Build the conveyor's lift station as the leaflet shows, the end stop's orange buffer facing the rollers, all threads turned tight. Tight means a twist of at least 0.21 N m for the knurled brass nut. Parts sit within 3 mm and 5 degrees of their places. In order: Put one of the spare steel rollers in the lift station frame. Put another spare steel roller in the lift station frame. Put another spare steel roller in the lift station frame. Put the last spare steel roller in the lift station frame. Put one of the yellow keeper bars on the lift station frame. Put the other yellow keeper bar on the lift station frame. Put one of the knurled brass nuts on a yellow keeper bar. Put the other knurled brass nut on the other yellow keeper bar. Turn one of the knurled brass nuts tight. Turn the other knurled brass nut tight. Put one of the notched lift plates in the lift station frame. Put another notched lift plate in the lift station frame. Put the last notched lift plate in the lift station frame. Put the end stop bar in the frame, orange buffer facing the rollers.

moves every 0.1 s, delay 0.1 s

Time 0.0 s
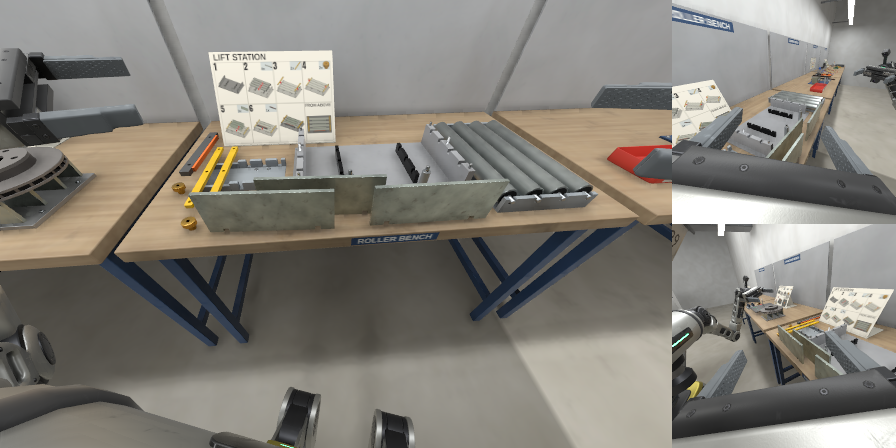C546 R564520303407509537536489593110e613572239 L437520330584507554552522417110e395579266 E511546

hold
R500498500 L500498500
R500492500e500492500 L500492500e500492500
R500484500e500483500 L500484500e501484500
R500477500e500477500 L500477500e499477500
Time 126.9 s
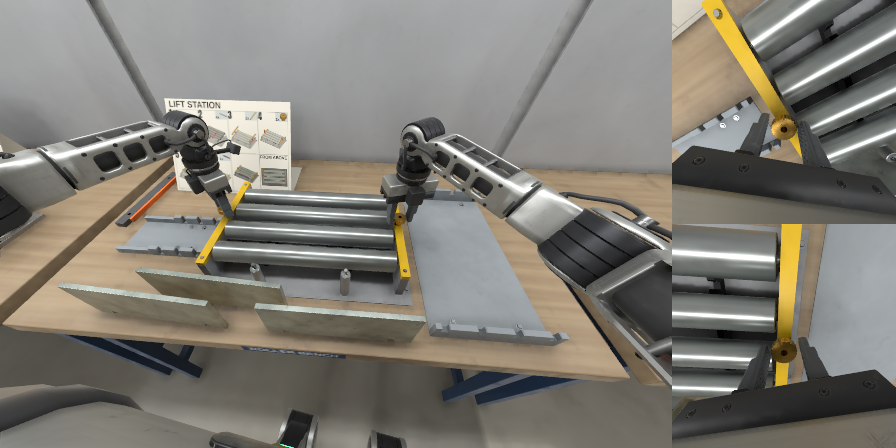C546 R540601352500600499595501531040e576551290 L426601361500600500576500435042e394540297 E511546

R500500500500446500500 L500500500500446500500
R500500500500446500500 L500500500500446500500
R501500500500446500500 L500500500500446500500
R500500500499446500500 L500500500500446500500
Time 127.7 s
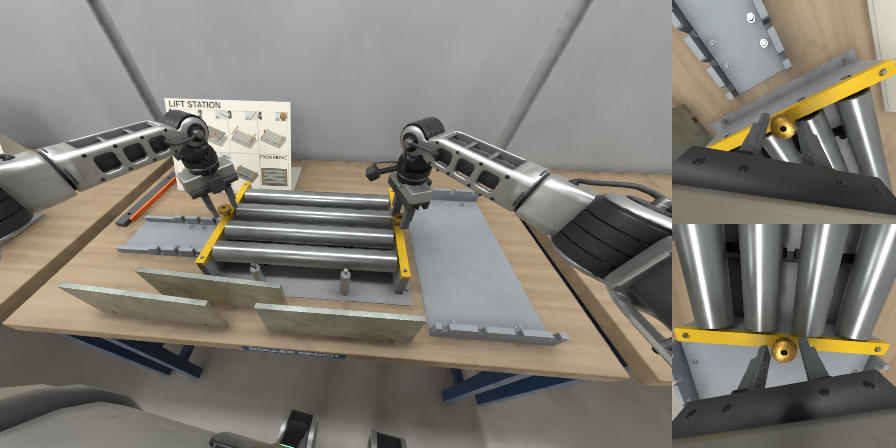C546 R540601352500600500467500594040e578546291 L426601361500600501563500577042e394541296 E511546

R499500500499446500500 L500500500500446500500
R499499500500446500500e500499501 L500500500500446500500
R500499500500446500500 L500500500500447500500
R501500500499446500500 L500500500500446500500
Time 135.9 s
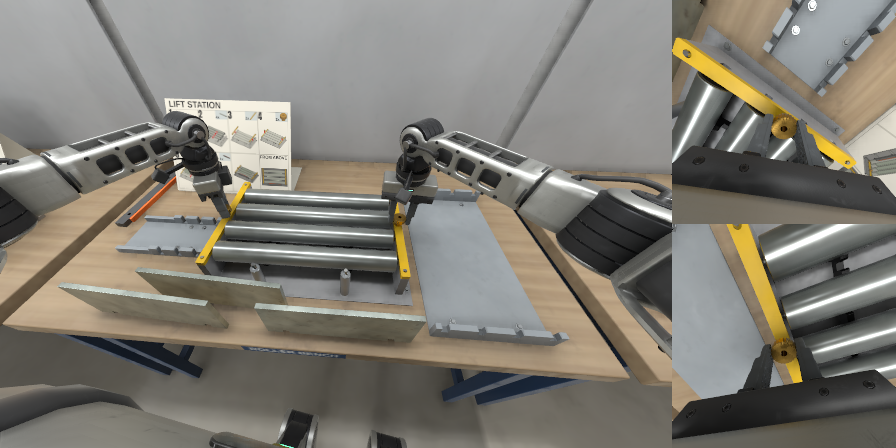C546 R540601352500600500402500518031e578545291 L426601361500600500466500594031e394542296 E511546

R501500500500504500500 L500500500500504500500
R501500500500522500490 L500500500500522500500
R500500500500542500500 L500500500500542500490
R500500500500552500500 L500500500500552500500
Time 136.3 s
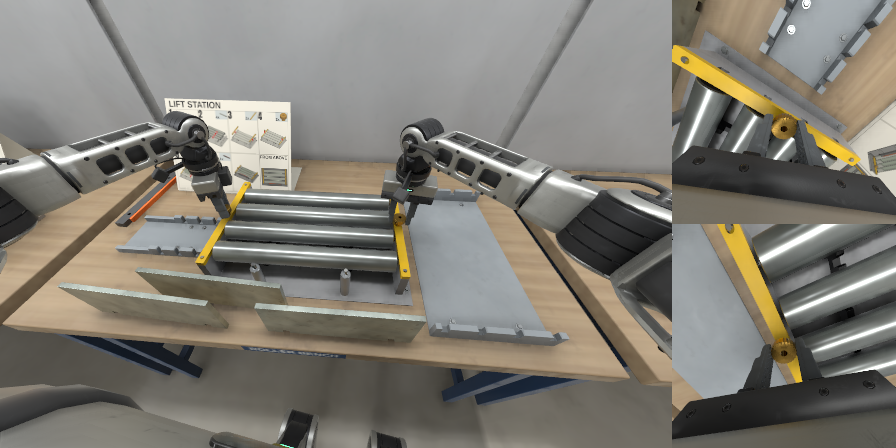C546 R540601352500600500405500531031e578545291 L426601361500600500479500598032e394542296 E511546

R500500500500554500500 L500500500500554500500
R500500500501554500500 L500500500500554500500
R501500500501554500500 L500500501500554500500
R500500500500554500500 L500500501500554500500e500495501
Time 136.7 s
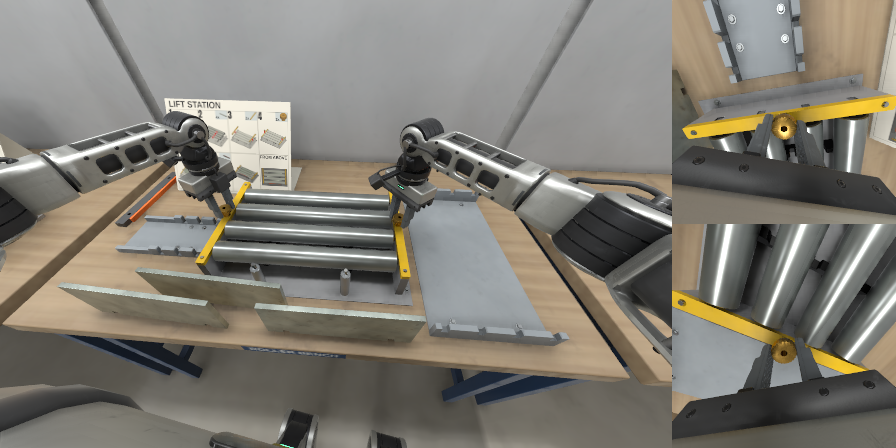C546 R540601352500600500454500589031e578546291 L426601361500600500554500584031e394542296 E511546

R500500500500554500500 L500500501501554500500
R500500500501554500500e499508498 L500500501501554500500
R500500500501554500500 L500500501500554500500
R500500500501554500500 L500500501500554500500
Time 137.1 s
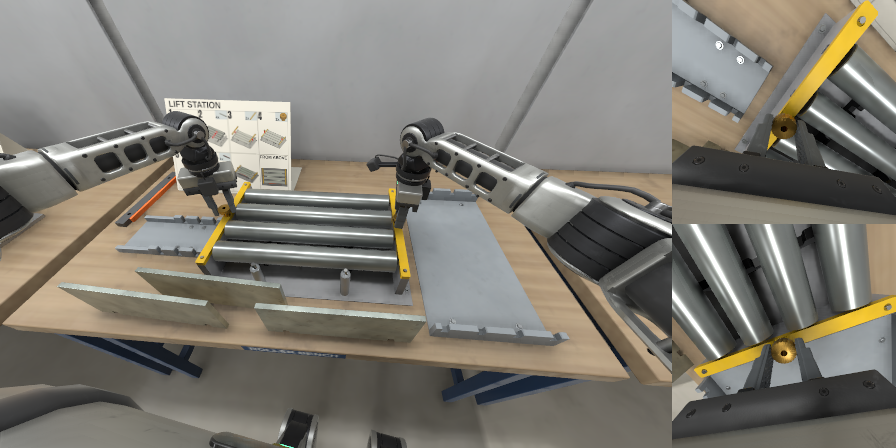C546 R540601352500600499531501595031e577548291 L426601361500600500598500520031e394541297 E511546

R500500500501554500500 L500500501501554500500
R500500500500554500500 L501500501501554500500
R500500500500551500500 L501500501500550500500
R500500500500532500500 L501500501500532500500
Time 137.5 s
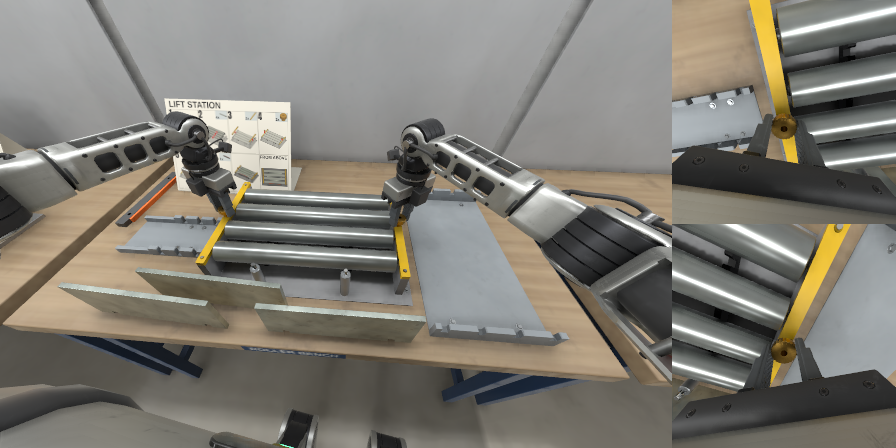C546 R540602352499600500590501544031e576551290 L426601361500600500583500444031e394541297 E511546

R500500500500512500500
L501500501500502499500
hold
hold
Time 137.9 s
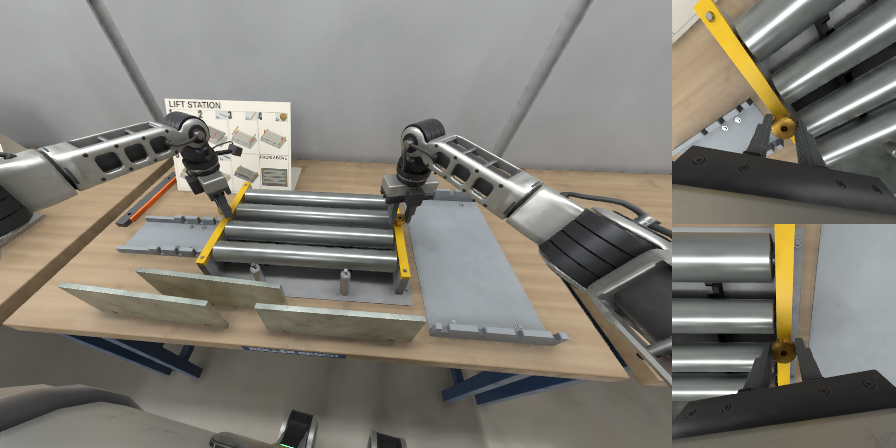C546 R540602352499600500599501516031e576551290 L426601361500600500564500423031e394540297 E511546

R500500500500511500500 L501500501500511500500
R500500500500523500500 L501500501500523500500
R500500500500528499500 L501500501500528500500
R500500500500528499500 L501500501500528500500
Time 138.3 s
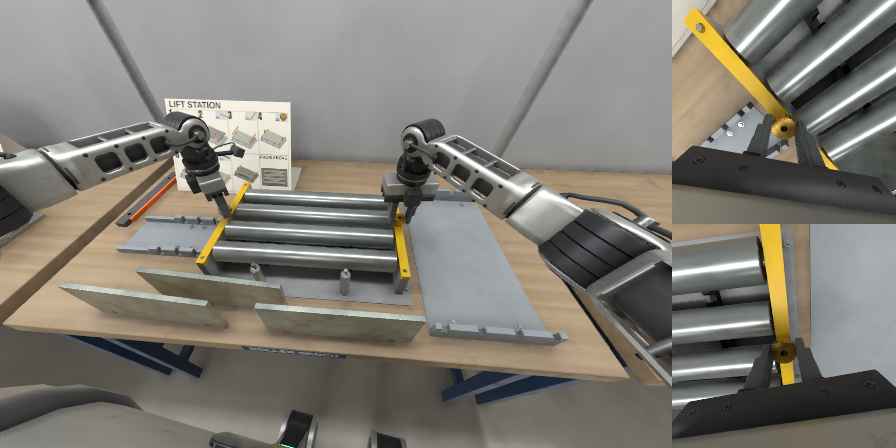C546 R540602352499600500600501500031e576552290 L426601361500600500550500414031e394540297 E511546

R500500500500528500500 L501500500500528499500
R500500500500528500500 L501500500500529499500
R500500500500528500500 L501500500500529500500
R500500500500528500500e497506499 L501500500500528500500
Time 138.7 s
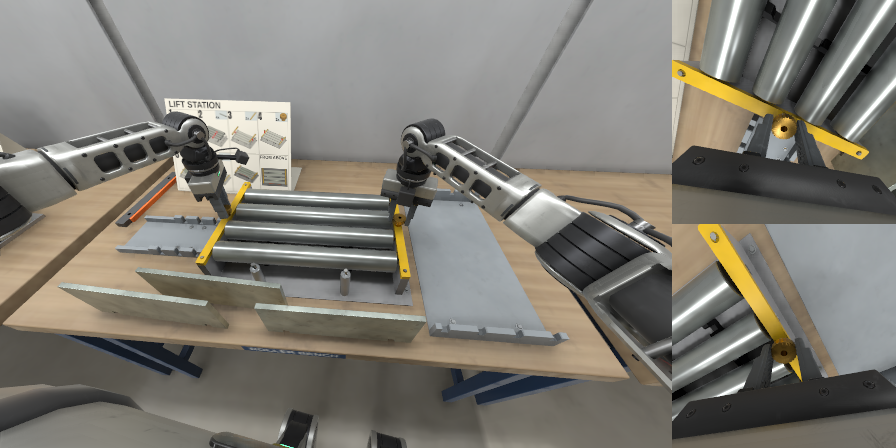C546 R540602352499600500591501459031e576553290 L426602361500600500511500401031e394540297 E511546

R500500500501528499500 L501500500500528500500
R500500500501529500500 L501500500500528500500
R500500500500529500500 L501500500500529500500
R500500500500528500500 L500500500500528500500
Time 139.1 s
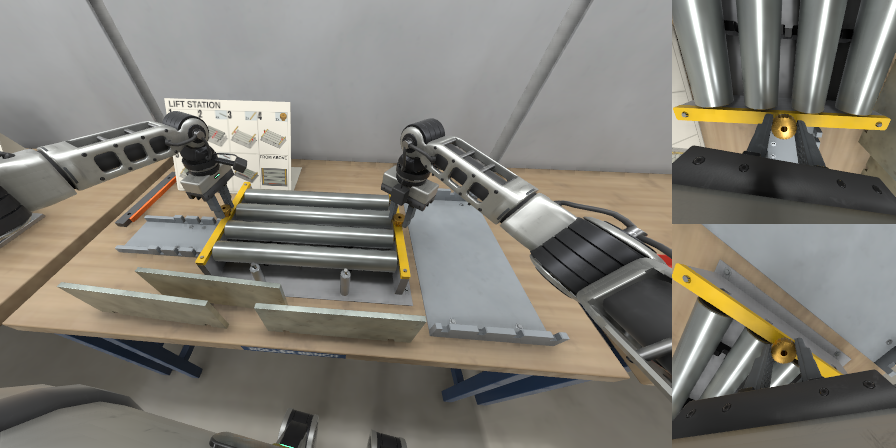C546 R540601352500600501568501426030e575555289 L426601361500600500471500404032e394540297 E511546

R501500500500522500500 L499500501500522500500
R500500500500515500500 L500500501500514500500
R501500500500512500500 L500500501500510500500
R501500500500511500500 L500500500500510500500
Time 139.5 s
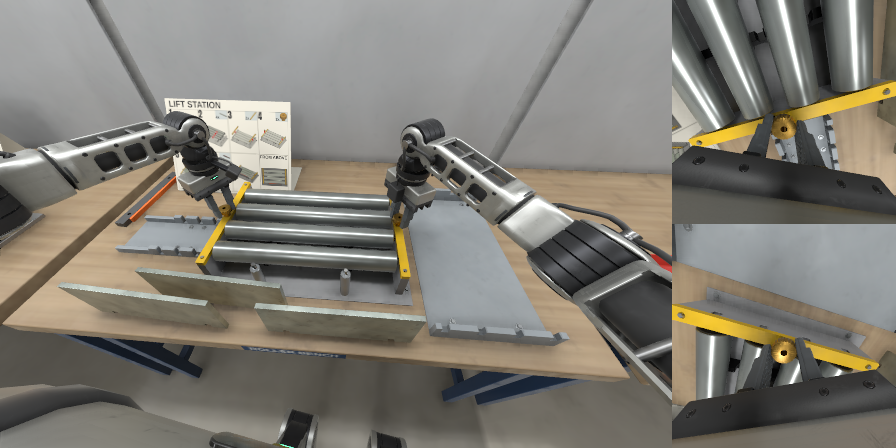C546 R540601352500600500542500409031e574555289 L426601361500600500442500418031e394540297 E511546

R501500500500510500500 L501500500500510500500
R500500500500509500500 L501500500500510500500
R500500500500506500500 L500500500500507500500
hold
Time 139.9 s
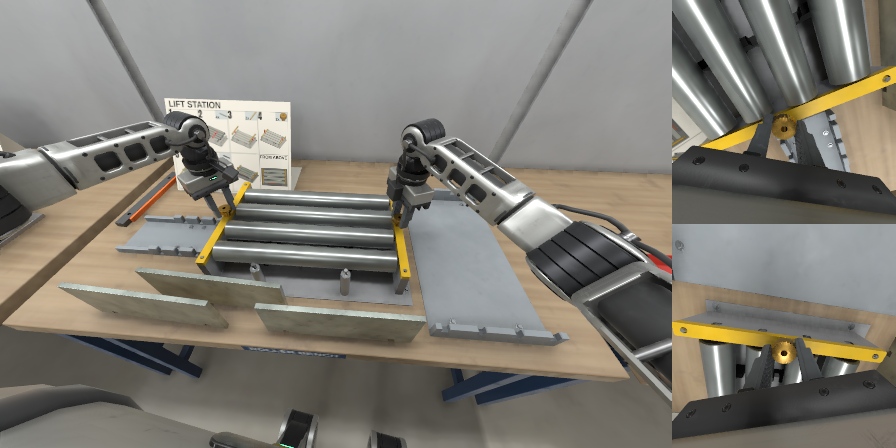C546 R540601352500600500529501404031e574556289 L426601361500600500433500426031e394540297 E511546

hold
R500500500500508500500 L500500500500509500500
R500500500500514500500 L500500500500515500500
R500500500500510500500 L501500500500512500500
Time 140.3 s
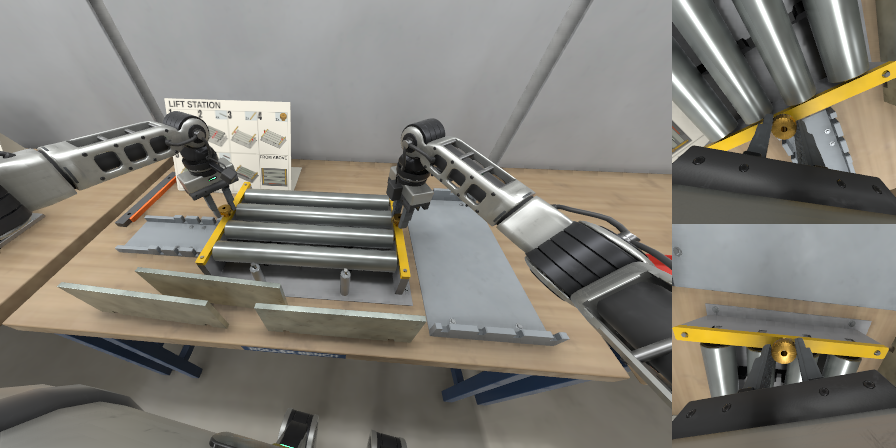C546 R540601352500600500523501403031e574556289 L426601361500600500429500430031e394540297 E511546

L501500500500506500500
R499500500500502500500
hold
R499500500500502500515 L500500501500501500515
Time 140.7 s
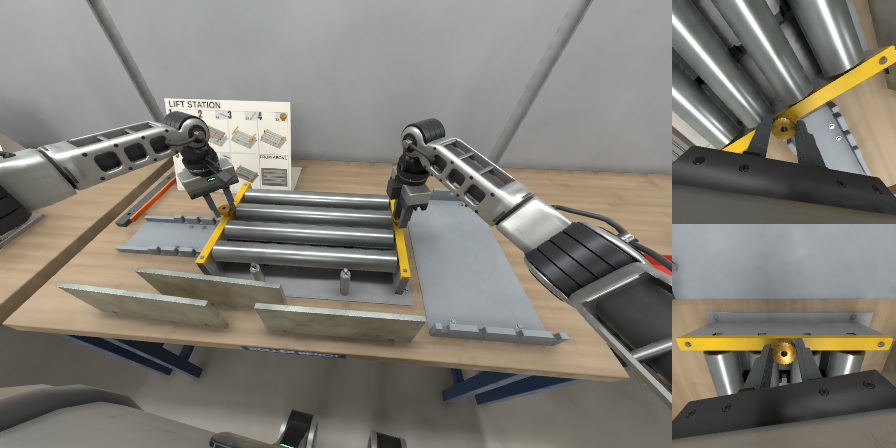C546 R540601352500600500515500401030e574556289 L426601361500600500422500437031e394540297 E511546

hold
hold
hold
R500500500500499500500 L500500499500497500500e499496500
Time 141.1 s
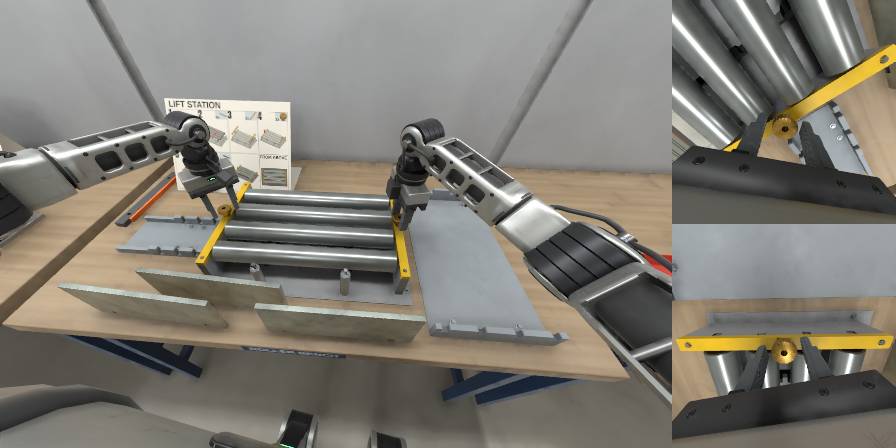C546 R540601352500600500514500401045e573556289 L426601361500600500422500438046e394540297 E511546

R500500500500492500500 L500500499500478500500
R500500500500485500500 L500500500500458500500
R501500500500481500500 L500500500500448500500
R500500500500481500500 L500500500500447500500
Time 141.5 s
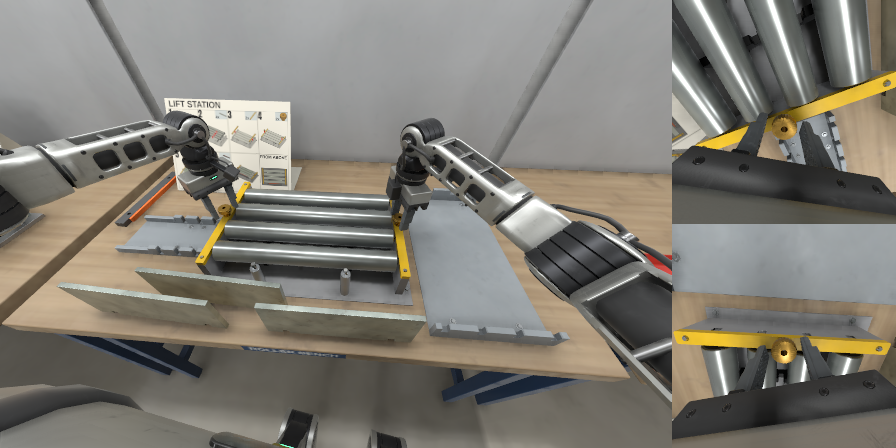C546 R540601352500600500525500403045e574556289 L426601361500600500444500417046e394539297 E511546

R500500500500481500500 L500500500500447500500
R500500500500481500500 L500500500500446500500
R501500500500481500500 L500500500500446500500
R501500500500483500500 L500500500500450500500
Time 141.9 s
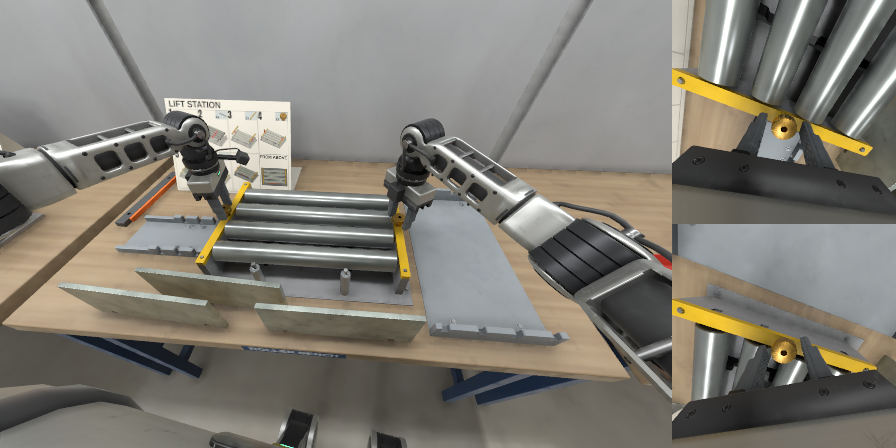C546 R540601352500600500548500412045e574555290 L426601361500600500510500401046e394540297 E511546

R500500500500489500500 L500500500500468500500
hold
hold
hold
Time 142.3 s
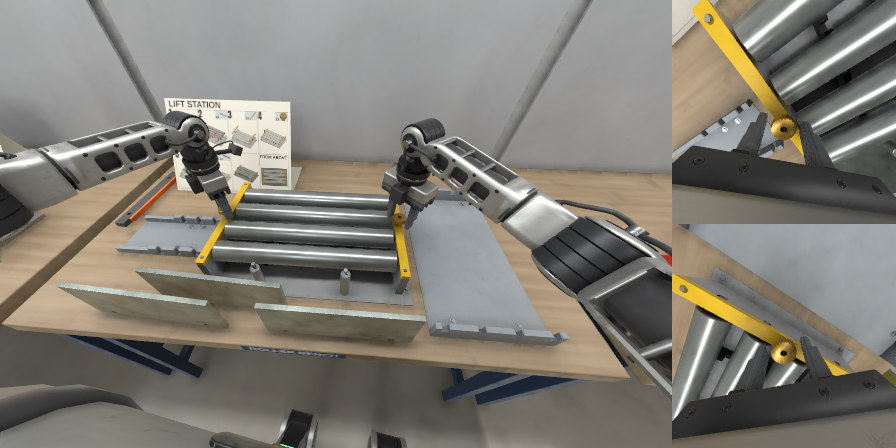C546 R540601352500600501565500424045e575554290 L426601361500600500563500423046e394541297 E511546

R500489500 L501491501502498499500
R499478499500499500500 L502481501503496498500
R497469495501495501500 L505477502505492496500
R494469491503490501484e508495499 L508480503507488494500
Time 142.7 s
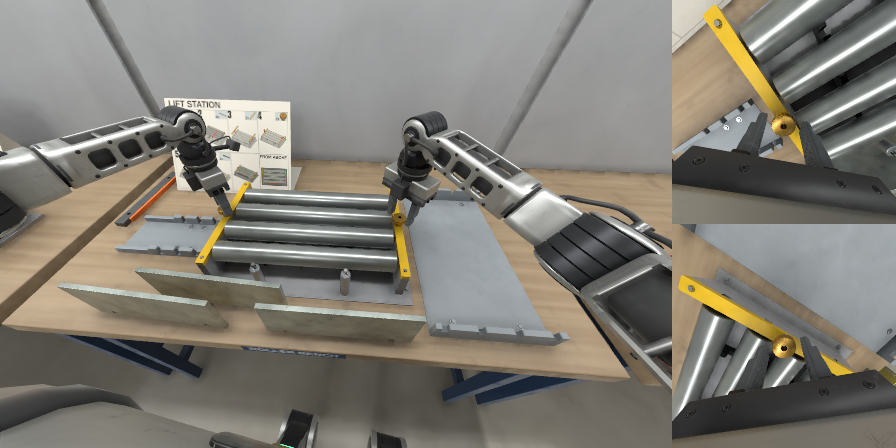C546 R540597352500600501565501424045e575552290 L426597361501600502565501424046e393539296 E511546

R492479488505486501500 L508482502509485493500
R490493486505483502500 L508481500509485493500
R489500485505482502500 L508481496509485493500
R489501485505482502500 L507480492510485493500
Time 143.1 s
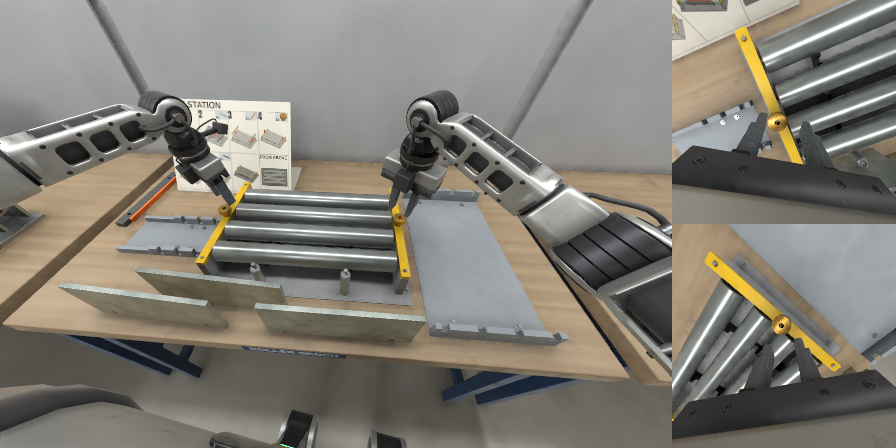C546 R536588347497600507579506439029e580552289 L430589362509598515579502439046e389537291 E511546

R489500484505482502500 L506480485510485494500
R489501484505482502500 L505480480510485495500
R489500485506483502500 L505480475511485495500
R489500485506483502500 L504480470511485495500
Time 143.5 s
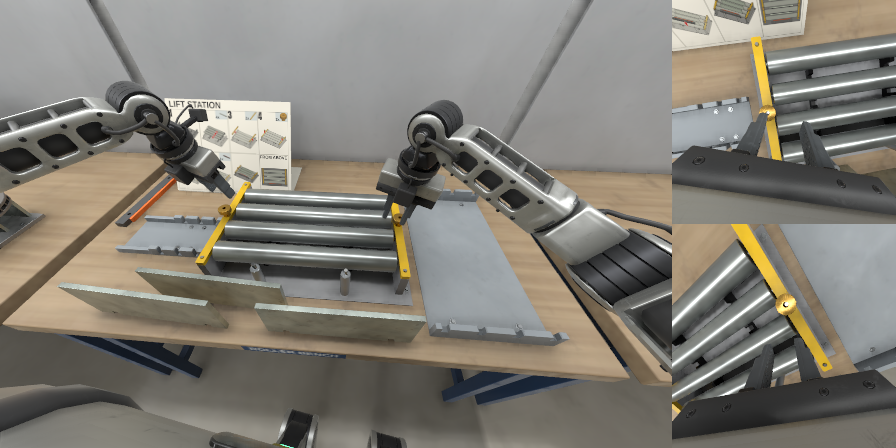C546 R532588341492599513592513463029e585556285 L432580356512594532591502459046e382535282 E511546

R489500485505482502500 L503481466510485496500
R489500484505482502500 L503482466510486496500
R489501484505482502500 L503486473508489497500
R489500484505483502500 L501490481505492498500
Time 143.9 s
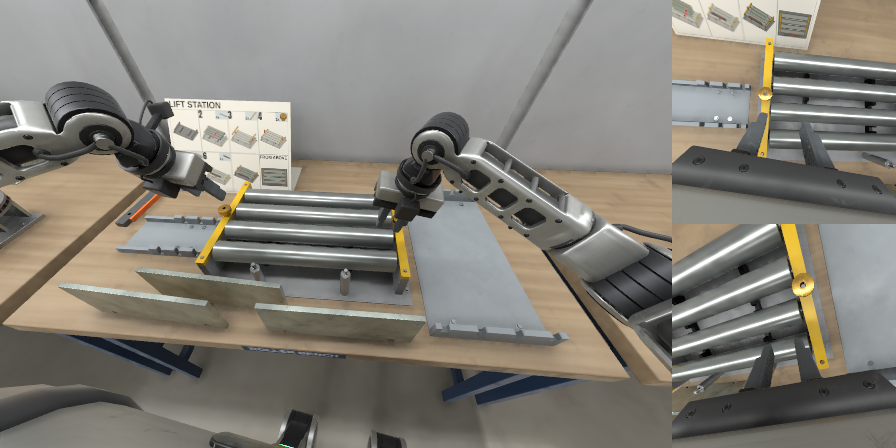C546 R527588334485597519598518489029e589558282 L434572343509586550598502480046e375530268 E511546

R488500485505483502500 L500495491
R488500485506482502500 L500498497
R489500484506482502500
R489500484505482502500
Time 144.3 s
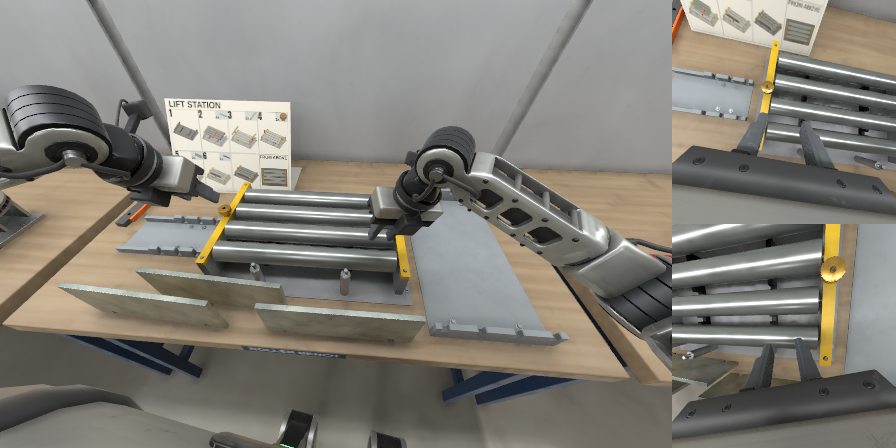C546 R522588328478595521597520513029e592560279 L434569337506584554599501487046e374529263 E511546

R489500484505483502500
R488500484505483502500
R489500483505482502500
R489500483506482502500
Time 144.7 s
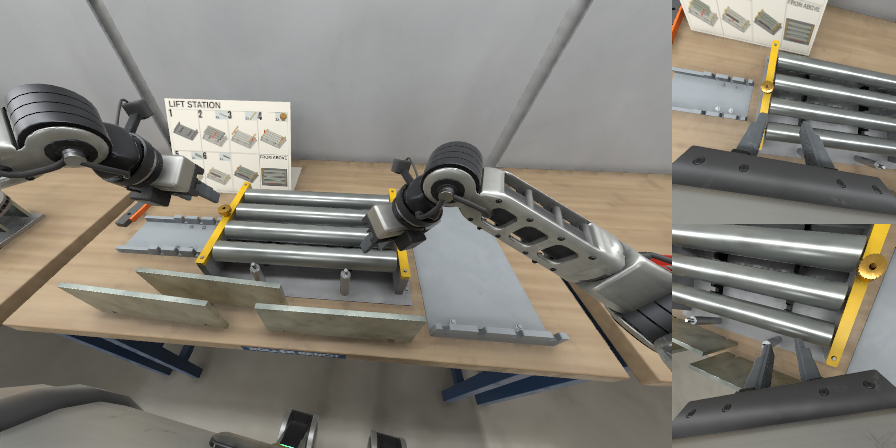C546 R517588320468592522588520543029e595561276 L434569337507584554599501487046e374529263 E511546

R489500483506482502500
R488500483505482502500
R488500484505483502500
R489500483505483502500
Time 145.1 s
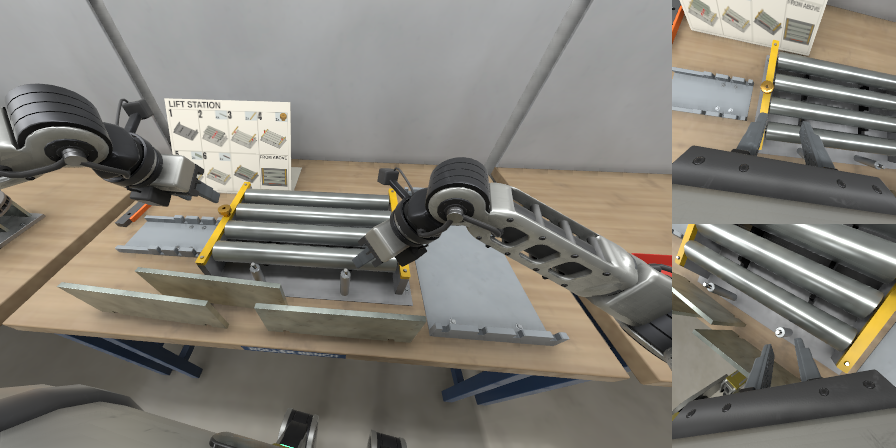C546 R512588313460589520573518566029e597563274 L434569337507584554599501487046e374529263 E511546

R489500483506482502500
R489500483506482502500
R489500483505482502500
R489500482505482502500
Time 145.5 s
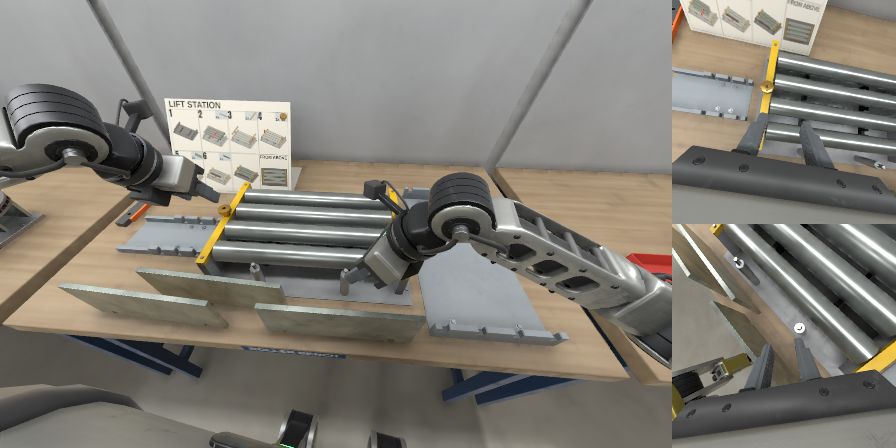C546 R507588306452586517553513584029e598564273 L434569337507584554599501487046e374529264 E511546

R489500482505482502500
R489500482506483502500
R489499483506483502500
R490499484505484501500
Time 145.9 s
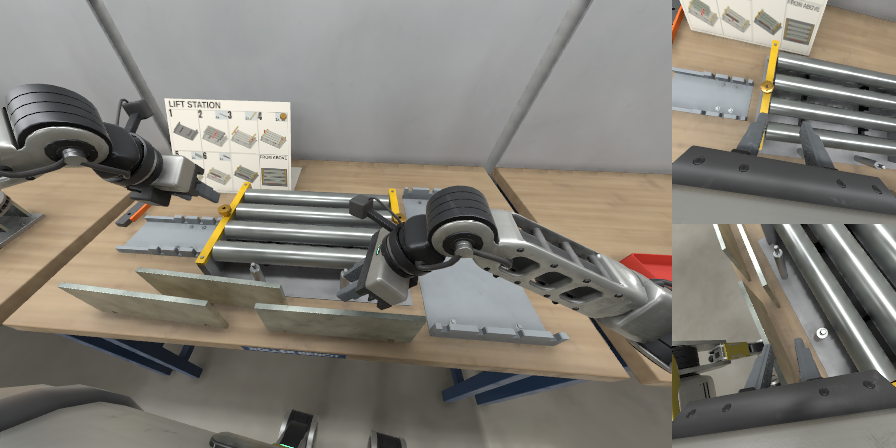C546 R503588298446584510528507596029e598565272 L434569337507584554599501487046e374529263 E511546

R492500487504487501500
R495500491502491501500
R498500495501495501500
R499500499
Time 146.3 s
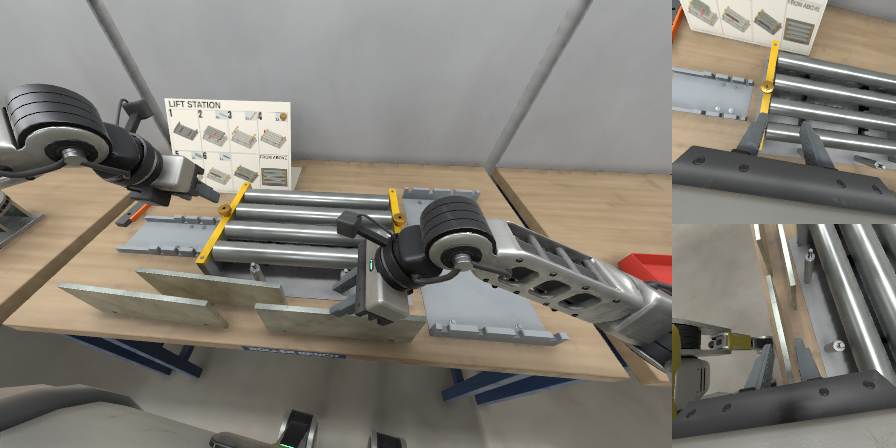C546 R499588292443582505509501600029e597565272 L434569337507584554599501487046e374529264 E511546

hold
hold
R500511500
R500522499
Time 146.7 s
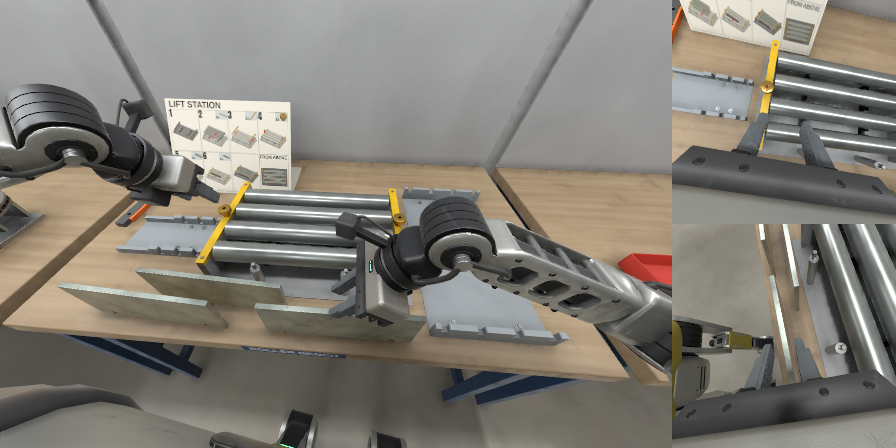C546 R499588292443582504508500600029e597565272 L434569337507584554599501487046e374529263 E511546

R501527499
R501527500
R500522500
R500516500
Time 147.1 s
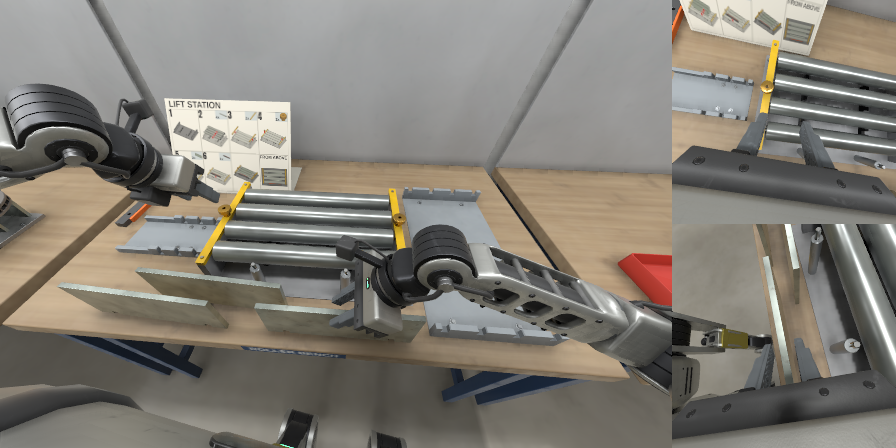C546 R499600292443582504508501600029e597570268 L434569337507584554599501487046e374529264 E511546

R500509500
hold
hold
R500499500500500500470
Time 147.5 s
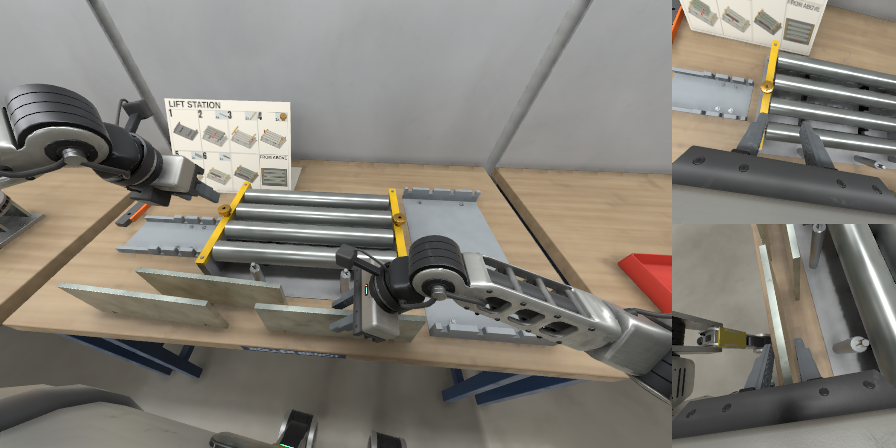C546 R499603292443582504508501600029e597571267 L434569337507584554599501487046e374529264 E511546

hold
hold
hold
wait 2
R500490500 L493494498500498500500
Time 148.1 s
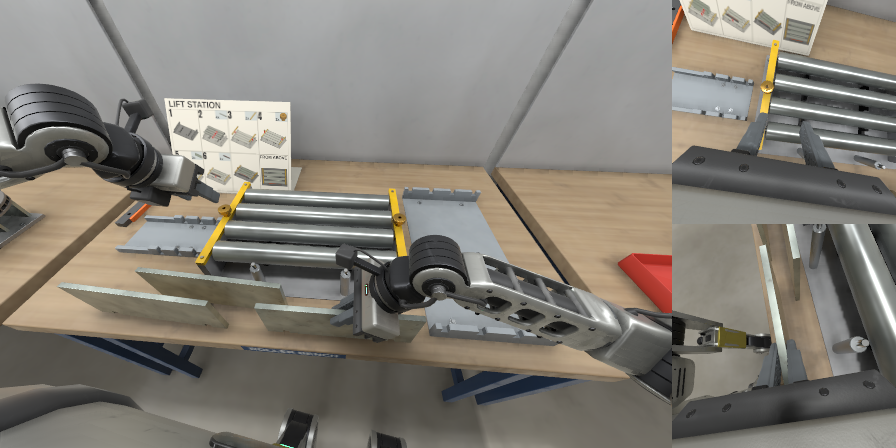C546 R499603292443582504508500600010e597571267 L434569337507584554599501487046e374529263 E511546

R500478500 L484489495500495500500
R499462501 L468493490501491500500
R500450501 L455501486501487500500e494490458
R499445503 L448506484500485500500e496490453
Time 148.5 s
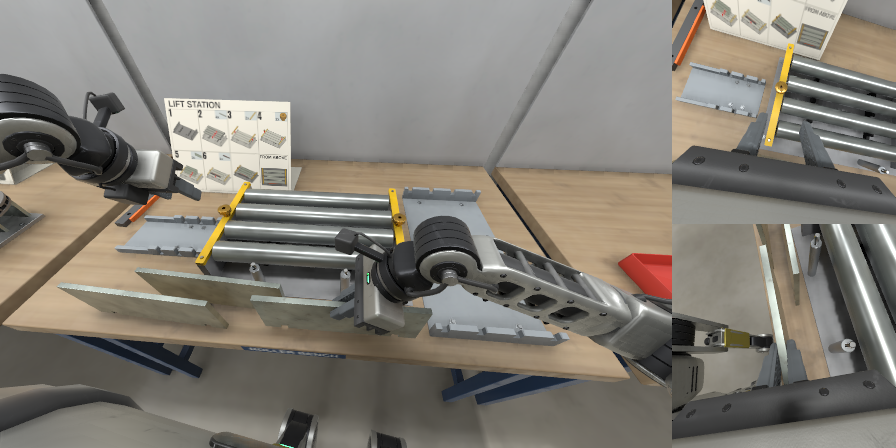C546 R499592292444583504508501600010e597568270 L424567334501584555600501497046e372526257 E511546

R498447507 L449506485500485499500e499493456
R495455519 L459506488500488500500e501493467
R492463533 L472504491500492500500
R488473542 L485502495499496500500
